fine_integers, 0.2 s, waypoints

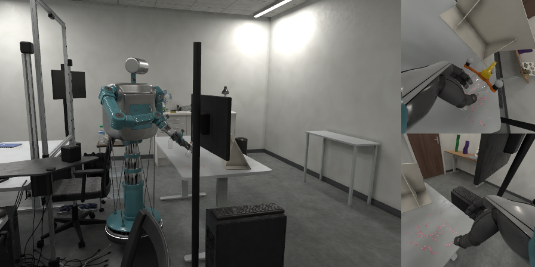R 452 49 230, 4 54 -84, 97 -23 -10, 62, tips 15 8 125, 24 85 126, 7 85 125. L 356 305 106, 76 -63 -14, -45 -67 59, 26, tips 14 -31 124, 23 -72 125, 6 -72 125. Base. Camera 1846 -1386 626, -62 76 -17, 77 63 1
45234,4936,23000,-21106,-16218,-5253,6214,1511,819,12467,2365,8534,12562,668,8532,12511,35616,30548,10557,19004,-450,13023,2619,1409,-3080,12362,2332,-7239,12532,633,-7158,12510,0,0,0

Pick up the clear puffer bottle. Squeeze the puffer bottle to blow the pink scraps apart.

45238,4941,22999,-21043,-16322,-5233,6235,1488,745,12379,2358,8514,12562,676,8597,12519,34133,32392,9853,20166,-2988,14408,1038,1556,-4119,12033,2323,-6605,12427,613,-6695,12372,-4,4,3
